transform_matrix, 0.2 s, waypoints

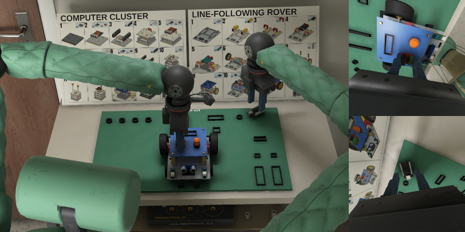R 886 -252 54, 0 0 -100, -71 -71 0, 42. L 626 -65 95, 0 0 -100, -98 -20 0, 29. Camera -556 -355 1190, 75 19 -64, 21 -98 -4
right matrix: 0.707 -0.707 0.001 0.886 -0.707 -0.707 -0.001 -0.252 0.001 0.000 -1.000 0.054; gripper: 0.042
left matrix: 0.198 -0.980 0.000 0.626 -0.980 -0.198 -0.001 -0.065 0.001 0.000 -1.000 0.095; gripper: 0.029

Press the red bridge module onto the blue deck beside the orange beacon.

right matrix: 0.711 -0.703 0.002 0.886 -0.703 -0.711 -0.001 -0.252 0.002 0.000 -1.000 0.032
left matrix: 0.189 -0.982 -0.006 0.627 -0.982 -0.189 0.001 -0.064 -0.002 0.005 -1.000 0.094; gripper: 0.000
